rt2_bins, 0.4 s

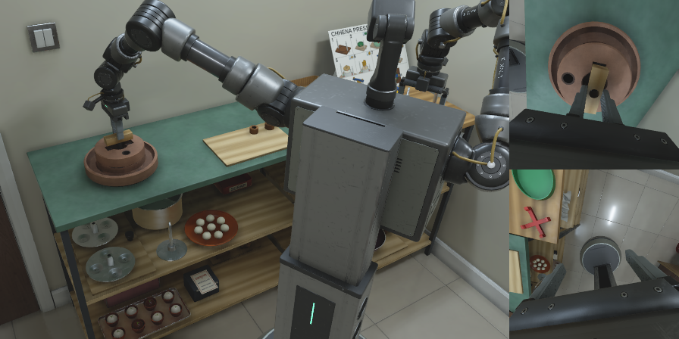R 457 -17 275, 0 0 -100, 0 -100 0, 110. L -2 804 133, 0 0 -100, 40 92 0, 25. Camera -939 -255 961, 71 41 -58, 52 -85 3

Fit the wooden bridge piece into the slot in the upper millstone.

0 128 128 128 128 128 128 0 128 128 121 128 128 128 226
